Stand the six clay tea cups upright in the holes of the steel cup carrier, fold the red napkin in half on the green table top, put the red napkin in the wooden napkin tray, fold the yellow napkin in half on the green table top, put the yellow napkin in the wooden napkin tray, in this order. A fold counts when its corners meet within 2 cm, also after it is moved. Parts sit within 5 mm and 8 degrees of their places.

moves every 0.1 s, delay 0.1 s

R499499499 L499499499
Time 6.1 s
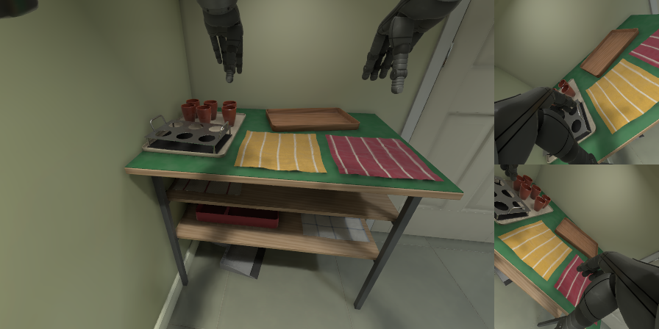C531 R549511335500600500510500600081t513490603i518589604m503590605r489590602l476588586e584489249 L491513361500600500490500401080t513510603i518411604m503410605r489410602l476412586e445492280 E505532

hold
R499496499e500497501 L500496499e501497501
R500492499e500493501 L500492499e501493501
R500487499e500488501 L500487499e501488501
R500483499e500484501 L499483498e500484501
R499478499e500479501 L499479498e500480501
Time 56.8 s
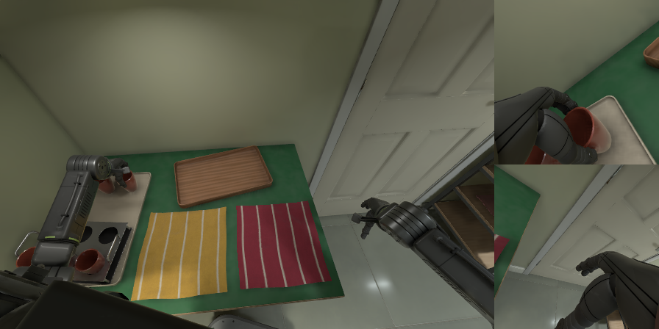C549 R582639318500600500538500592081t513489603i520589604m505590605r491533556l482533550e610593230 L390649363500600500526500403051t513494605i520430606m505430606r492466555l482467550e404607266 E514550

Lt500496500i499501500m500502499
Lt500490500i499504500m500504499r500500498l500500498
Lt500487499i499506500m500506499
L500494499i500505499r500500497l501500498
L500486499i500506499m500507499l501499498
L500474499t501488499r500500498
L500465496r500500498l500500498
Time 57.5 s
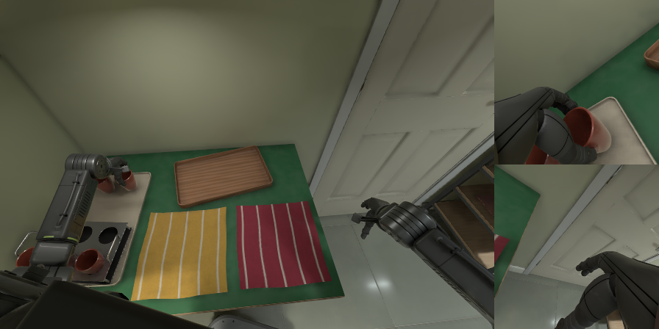C549 R582639318500600500538500592081t513489603i520589604m505590605r491533556l482533550e611593230 L390645363500600500526500403048t513492605i520431605m505431605r492466552l482466547e403606266 E514550

L501462485r500500498l500500498
L502465470500500499500
L503476454t500488499r500500498l500500498
L503487442e489499446
L503496435e489495437
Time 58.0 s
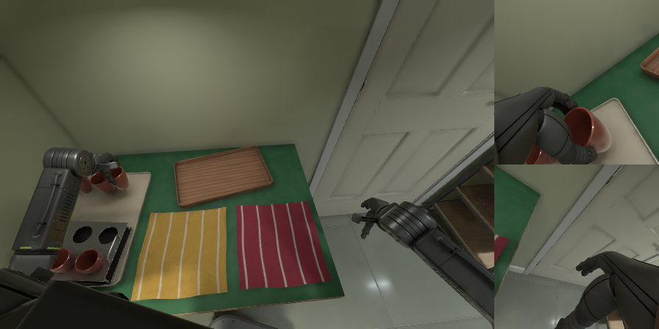C549 R582639318500600500538500592081t513489603i520589604m505590605r491533556l482533550e611593230 L391634352500600501526500403048t513492605i520431605m505431605r492467549l482466544e399605255 E514550

L503500433r500499499l500499499e494494434
L503501433e501495434
L503502433499499500500e508495435
L503501438
L503501445r500499499l500500499
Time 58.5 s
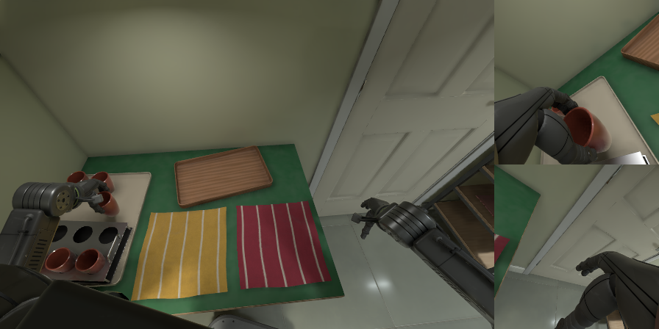C549 R582639318500600500538500592081t513489603i520589604m505590605r491533556l482533550e610593230 L392634326500600501526500404048t513492605i520431605m505431605r492466548l482465543e399604230 E514550

L502501457
L501501469
L500500481
Lr499499499
hold
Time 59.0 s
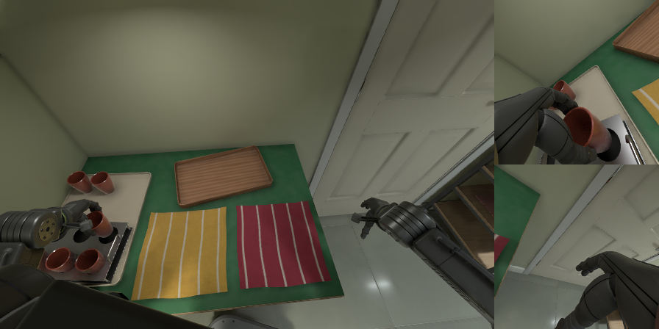C549 R582639319500600500538500592081t513489603i520589604m505590605r491533556l482533550e610593230 L392635315500600500527500404048t513492605i520431605m505431605r492465547l482465543e402602219 E514550

hold
hold
L500507499
L500515499
L499525500
L499531500
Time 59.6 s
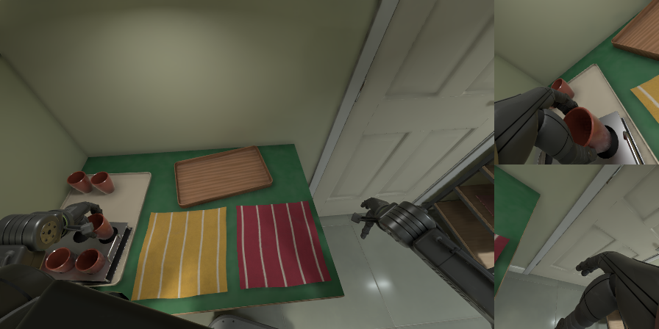C549 R582639318500600500538500592081t513489603i520589604m505590605r491533556l482533550e610593230 L392639314500600500527500404048t513492605i520431605m505431605r491464547l481465542e404602218 E514550

L499530500
L500525499
L500516499
hold
hold
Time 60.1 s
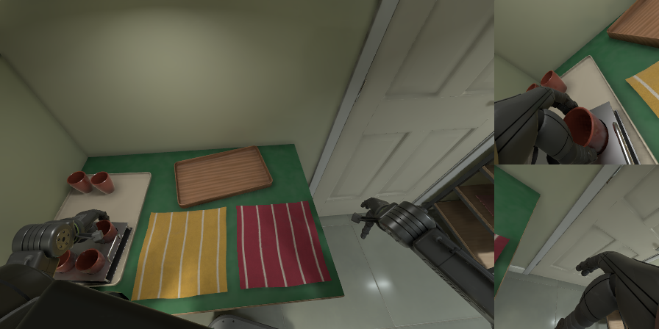C549 R582639318500600500538500592081t513489603i520589604m505590605r491533556l482533550e610593230 L392648315500600500527500404048t513492605i520431605m505431605r491464547l481465542e406604218 E514550

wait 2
Lt500494500i500503500m500503500
Lt500501500i500501500m500501500
Li500499500m500499500
Lt500501500i500498500m500498500
Lt500501500i500497500m500497500
Lt500503500i500497500m500497500
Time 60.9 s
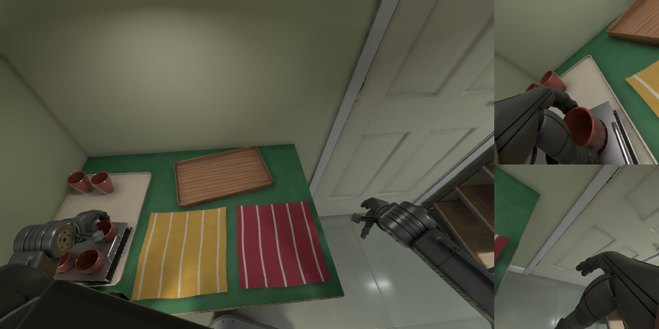C549 R582639318500600500538500592081t513489603i520589604m505590605r491533556l482533550e610593230 L392648315500600500527500404052t513494605i521429605m506429605r491464547l481465542e406605218 E514550

Lt500508500i500491500m500491500r500501503l500501503
Lt500507500
Lr500501506l501501505
Li499498500r500501504l501501503
L500496499r500500503l500500501
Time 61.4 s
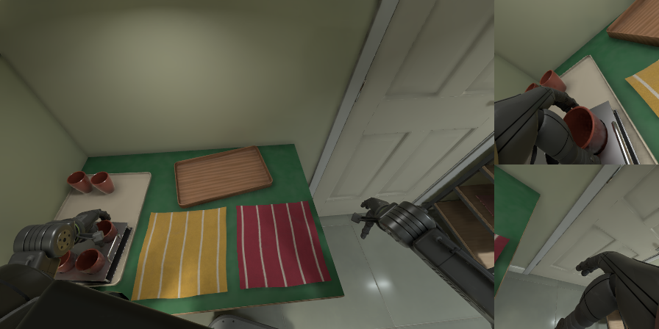C549 R582639318500600500538500592081t513489603i520589604m505590605r491533556l482533550e610593230 L392648315500600500527500404069t513502605i520420605m506420605r491466552l482467547e406605218 E514550

L500491499r500500502l500500501
L500481499l500500501
L499470500r500500502
L494466509l500500501
L487471525500499500500l501500501
